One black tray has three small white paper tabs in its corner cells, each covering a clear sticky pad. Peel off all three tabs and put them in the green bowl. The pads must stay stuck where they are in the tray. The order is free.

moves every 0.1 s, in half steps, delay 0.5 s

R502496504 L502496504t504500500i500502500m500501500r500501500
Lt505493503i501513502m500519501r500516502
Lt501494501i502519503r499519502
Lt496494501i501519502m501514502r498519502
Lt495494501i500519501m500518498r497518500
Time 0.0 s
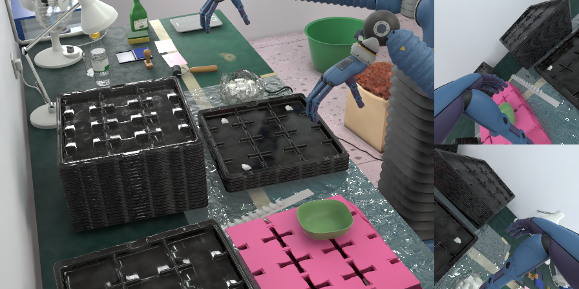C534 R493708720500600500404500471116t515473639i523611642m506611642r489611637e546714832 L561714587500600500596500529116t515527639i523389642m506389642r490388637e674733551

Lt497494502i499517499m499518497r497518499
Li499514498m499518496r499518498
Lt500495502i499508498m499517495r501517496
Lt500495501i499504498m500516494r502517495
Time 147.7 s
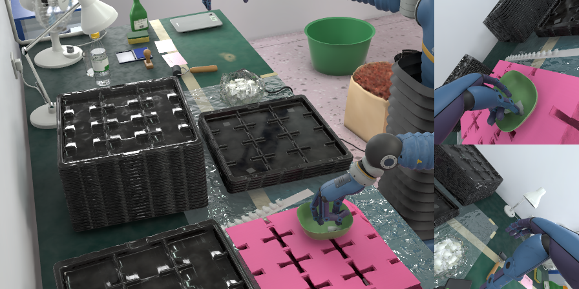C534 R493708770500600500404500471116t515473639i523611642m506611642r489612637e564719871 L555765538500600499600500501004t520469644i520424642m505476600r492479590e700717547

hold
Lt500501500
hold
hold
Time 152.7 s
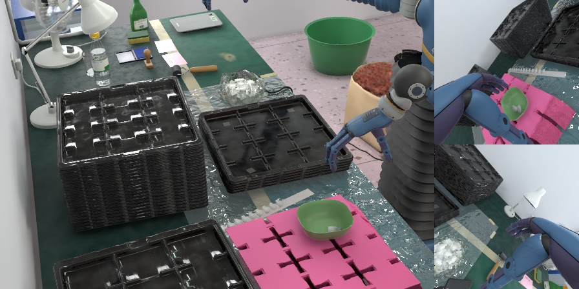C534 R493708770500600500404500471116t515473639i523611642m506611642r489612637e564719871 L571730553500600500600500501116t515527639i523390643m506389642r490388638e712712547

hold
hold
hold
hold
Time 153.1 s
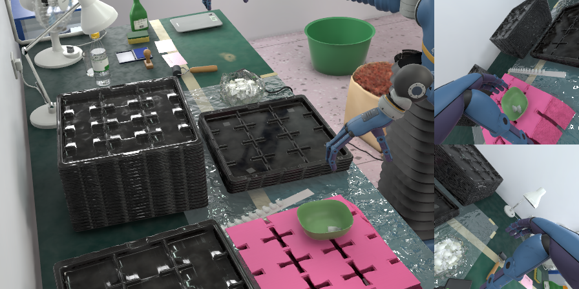C534 R493708770500600500404500471116t515473639i523611642m506611642r489612637e564719871 L571730553500600500600500501116t515527639i523390643m506389642r490388638e712712547

hold
hold
hold
hold
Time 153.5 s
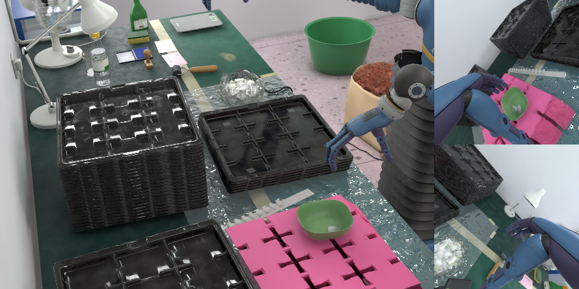C534 R493708770500600500404500471116t515473639i523611642m506611642r489612637e564719871 L571730553500600500600500501116t515527639i523390643m506389642r490388638e712712547

done
